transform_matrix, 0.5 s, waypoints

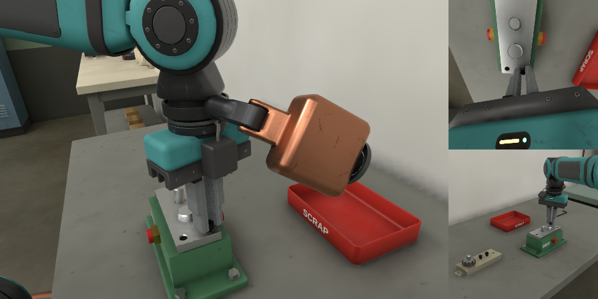R 414 -358 92, 0 0 -100, 99 12 0, 11. Camera 279 -635 323, 47 78 -42, 84 -54 -7
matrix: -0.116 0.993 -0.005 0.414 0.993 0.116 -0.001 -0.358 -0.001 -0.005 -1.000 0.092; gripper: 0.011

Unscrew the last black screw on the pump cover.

matrix: -0.981 0.194 0.003 0.414 0.194 0.981 0.002 -0.359 -0.002 0.002 -1.000 0.092; gripper: 0.000
